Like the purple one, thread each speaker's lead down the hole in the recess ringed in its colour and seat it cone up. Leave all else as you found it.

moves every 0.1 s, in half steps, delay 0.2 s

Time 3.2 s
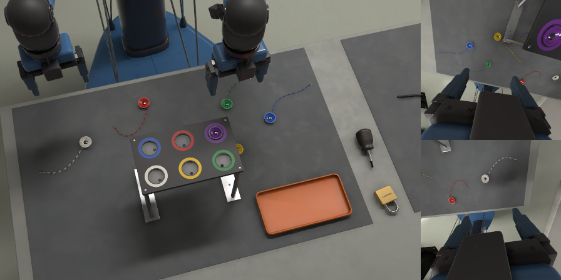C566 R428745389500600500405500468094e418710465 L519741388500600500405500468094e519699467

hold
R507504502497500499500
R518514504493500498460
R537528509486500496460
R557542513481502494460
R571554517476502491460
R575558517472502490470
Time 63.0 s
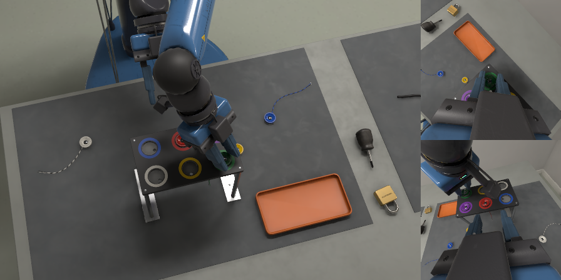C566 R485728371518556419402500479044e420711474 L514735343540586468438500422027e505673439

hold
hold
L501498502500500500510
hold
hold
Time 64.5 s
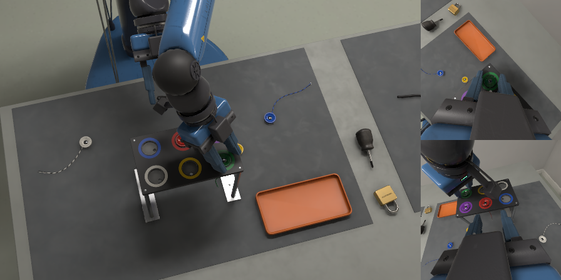C566 R485728371518556419402500479044e419711475 L515734344541586469440500420037e506675441

R490502522498500501500 L555504577504466505500
R490502520 L557526582504466505500
R491504518 L552548580503468503500
R492502515 L542562577501468504500
R494502513 L535572573501470504500
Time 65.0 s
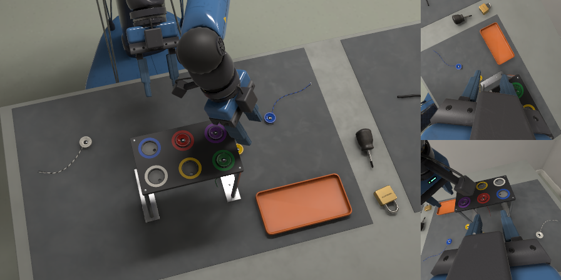C566 R482729376517555419402500479044e415711479 L529735362544588483464500407046e512689453

R495502510 L531578568501472504500
R499502509 L529582562501470502500
R500500506 L529584556501470502500
R500500506 L528584548501470502500
L528584539501470502500
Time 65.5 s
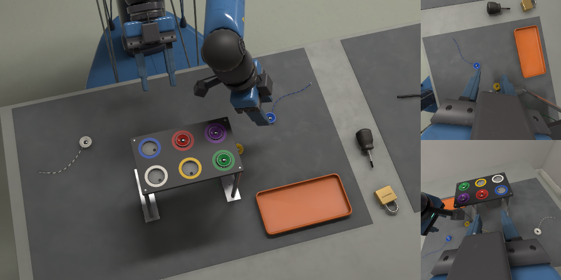C566 R481730379518555419402500479044e413711481 L537754379544590495489500401046e516696462

R501500502 L522570529501474502500
R501500502 L517550520499480503500
L508526510
L504510505500496500500
hold
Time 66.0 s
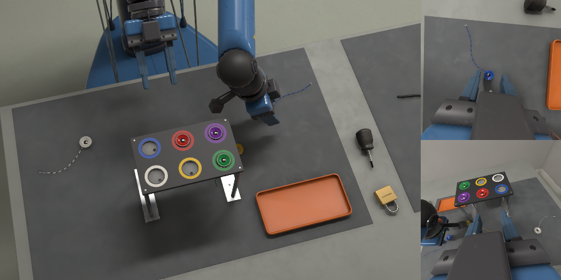C566 R481730380518555419402500479044e412711481 L544775389542591506516500401046e519695461

L500500500
hold
R500498500
hold
hold
L503504501500500500492
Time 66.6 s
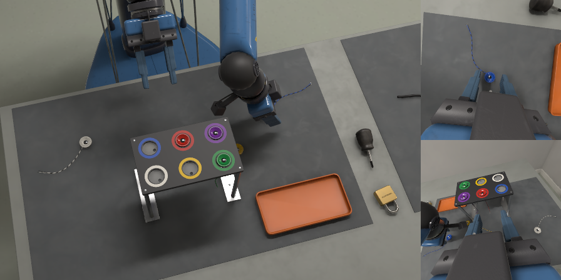C566 R481730380518555419402500479044e412711481 L544776389542591507516500401046e519695460

L507510502
L509518501
L509522501
L504518501
L502512499
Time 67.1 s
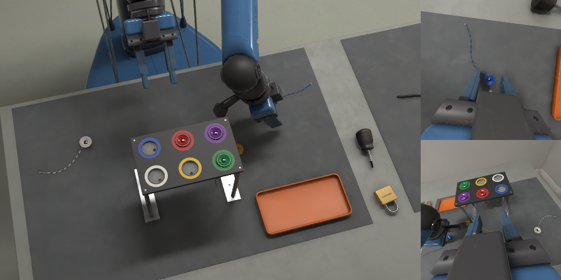C566 R481730380518555419402500479044e412711481 L546780390542590507516500401038e520693458

L501506502
hold
hold
L500500500500500500462
hold
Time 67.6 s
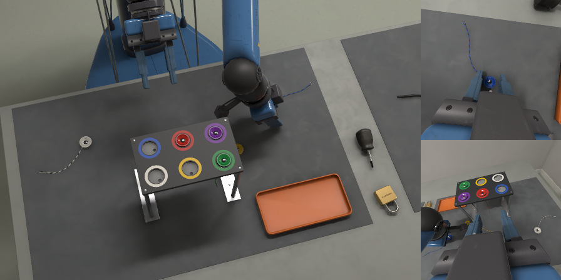C566 R481730380518555419402500479044e412711481 L546781390542591507516500401038e520692457

hold
hold
hold
hold
hold
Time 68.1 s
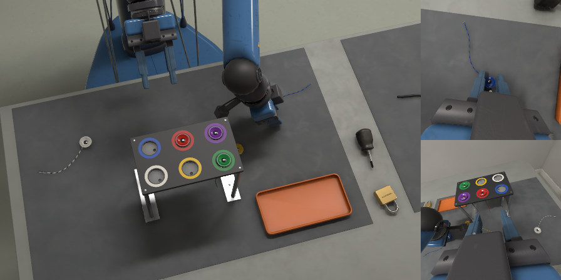C566 R481730380518555419402500479044e412711481 L546781390542591507516500401027e520692457

hold
R497500499 L506486504500504500500
R497498497 L509470510500510500500
R497496497499498498500 L517452520500516500500
R497494497497496499500 L523434526499522498500
R494494496498496501500 L526420529499528498500
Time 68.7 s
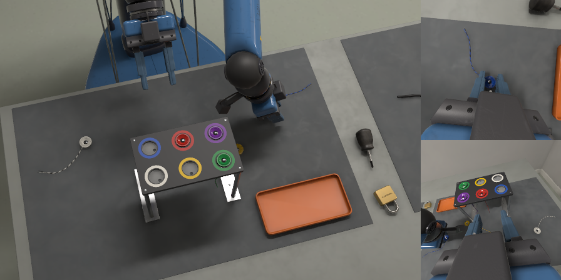C566 R481730380518555419402500479044e412711481 L548777391542591505511500401027e520696462

R494494494 L527408531501532497500
R493494492500496500500 L524400528501532497500
R494496489500496500520 L516396522501534497500
R492496490500496500500 L500396513501536497500
R493494492500496500500 L485398501501536496500
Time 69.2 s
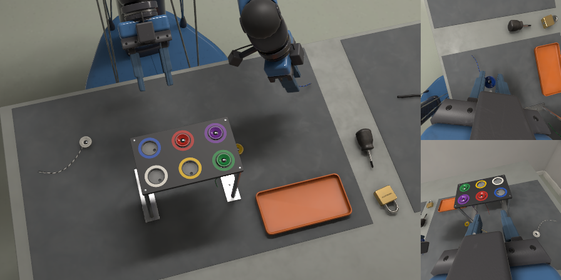C566 R479728378521555419403500475044e412711482 L554753398542590492483499401027e521705481

R493494492500496500500 L467400488501534496500
R492494490500496500500 L450406476501532496500
R494494489500496500500 L439414468499530498500
R495496491500496500500 L433420463499530498500
R495496491 L429424458499528498500
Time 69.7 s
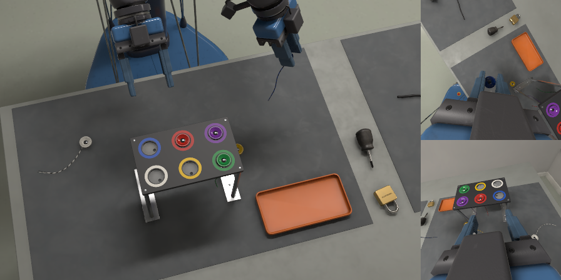C566 R477727375524555420404500471064e412711482 L546726396541589478452500412027e520706483

R495496491500498500500 L429430456499526498500
R495496491500496500500 L426434455500526500500
R494496489 L423438452500528500500
R494498489500498500500 L420444448500526500500
R496498487500498500500 L419448447498526501500
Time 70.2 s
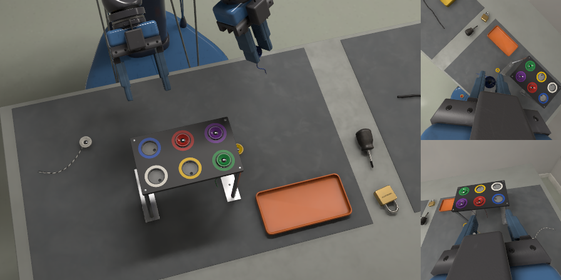C566 R476726372527555421405500468064e413711481 L524705383534588467429500429027e513699467

R498498486500496500500 L418456443501526502500
R497498484 L418466436501526502500
R498498480500498500500 L417478433501528502500
R498498475500498500500 L416488431503528503500
R498502473502498499500 L421498433503526503500
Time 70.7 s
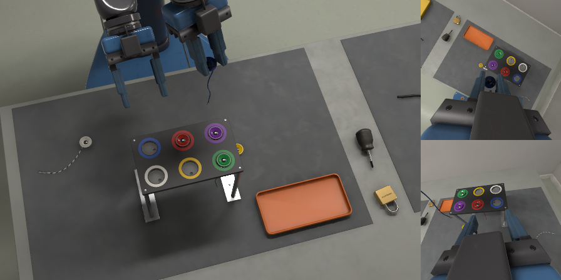C566 R475726369528555421406500466064e415711480 L503695368525588461415501447027e505690456

R501504472 L424504436503524503500
R501504472 L433508449501520502500
R502504474500498500500 L443510460501516502500
R502502480 L459510471501514502500
R502502487 L473508482501510502500
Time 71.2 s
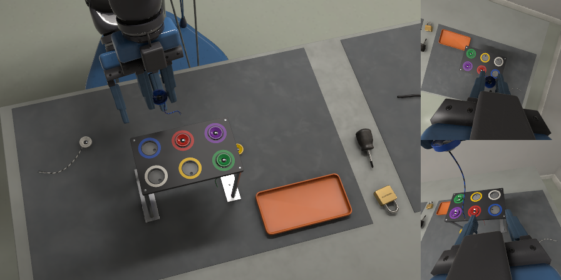C566 R475727360530555422407500464064e419711474 L481695351515590460405501467027e496676444

R502500493 L486506490
L494502496
hold
hold
hold
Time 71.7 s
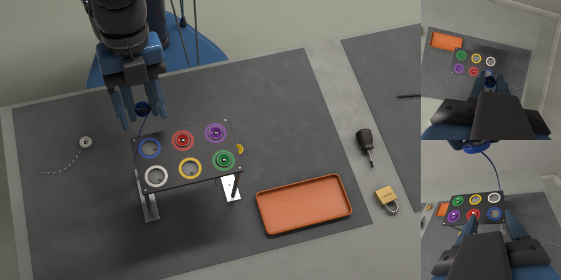C566 R475727358530555422407500464064e419711472 L477697348512591459404500472027e494673442

hold
hold
L502500499
hold
L500500500500502500500
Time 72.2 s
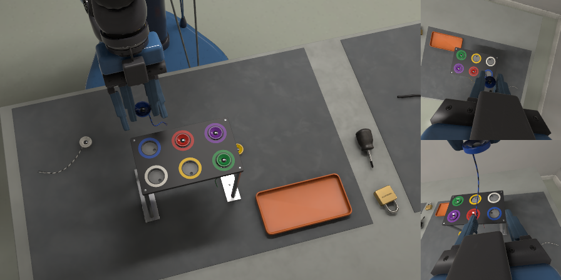C566 R475727358530555422407500464064e419711472 L477697348512591459404500472027e494673442

hold
hold
hold
hold
hold
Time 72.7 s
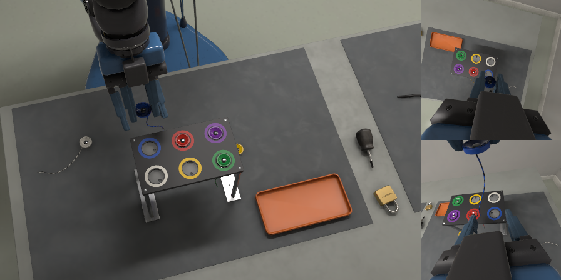C566 R475727358530555422407500464064e419711472 L477697348512591459404500473027e495673442

hold
hold
hold
hold
hold
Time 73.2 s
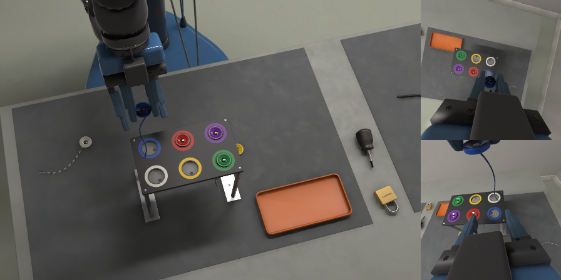C566 R475727358530555422407500464064e419711472 L477697348512591459404500472027e495673442

hold
hold
hold
hold
hold
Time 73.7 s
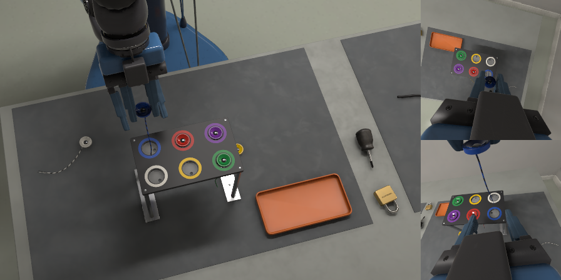C566 R475727358530555422407500464064e419711472 L477697348512591459404500472027e495673442

hold
hold
hold
hold
hold
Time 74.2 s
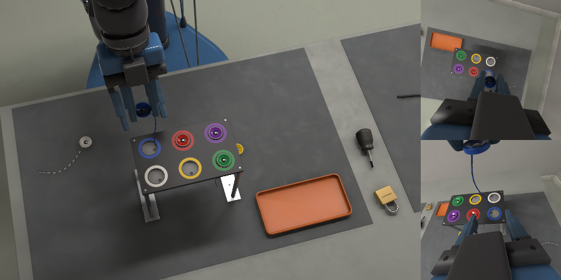C566 R475727358530555422407500464064e419711472 L477697348512591459404500472027e495673442

hold
hold
hold
hold
hold
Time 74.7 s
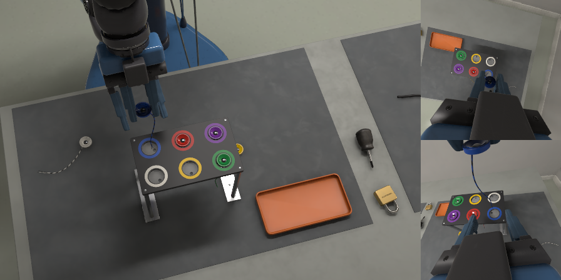C566 R475727358530555422407500464064e419711472 L477697348512591459404500472027e495673442

hold
R501500497500500500480
R503500491498500501500 L501500502
R504498482496500499460 L501504502
R507498470492500496500 L500506500
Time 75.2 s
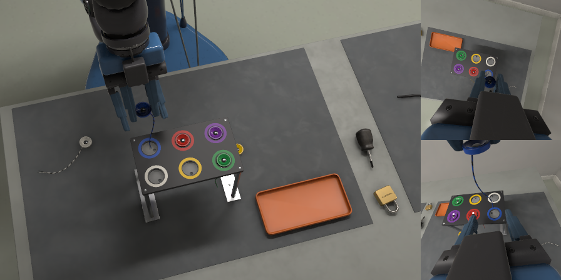C566 R475727358530555422407500464064e420711472 L477697348512591459404500472027e495673442

R510498461491500497500 L500506500
R513498458493500498500 L500506500
R514500460495500497500
R511500469 L500502500
R508498480
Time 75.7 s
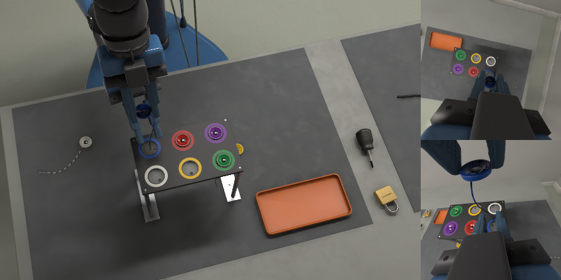C566 R478727348531550419407500464024e422710466 L477698348512591459404500472027e495674443

R504498492
hold
hold
R500498500500500500476
R500500500
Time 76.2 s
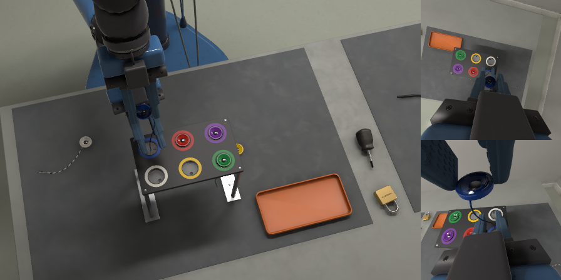C566 R480727344531549419407500464024e424709462 L477699348512591459404500472027e495674443

hold
hold
hold
hold
R501500504 L501500504
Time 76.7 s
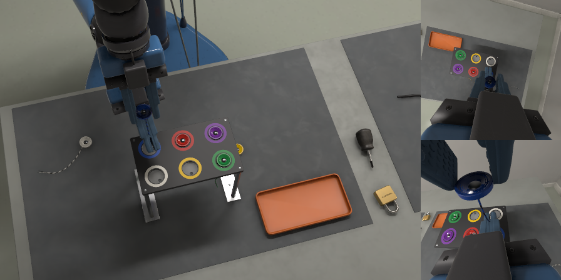C566 R480727344531549419407500464002e424709462 L477699348512591459404500472027e495674443

R504500505 L504502507
R504500507 L506502506
R504502505
L501500504
hold
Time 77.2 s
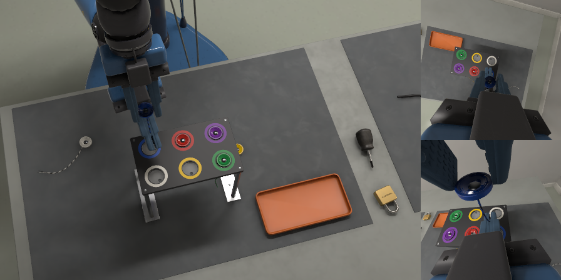C566 R480727345531549419407500464002e424709463 L478699349512591459404500473027e495675443

hold
hold
L500500500
hold
hold
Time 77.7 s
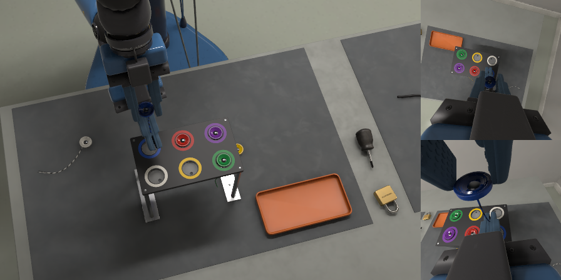C566 R480727345531549419407500464002e424709463 L478699349512591459404500472027e495675444

R501502502 L501504502
R501506504 L501508504
R501510504 L501510504
R501512502 L501510502
R501512502 L500510500
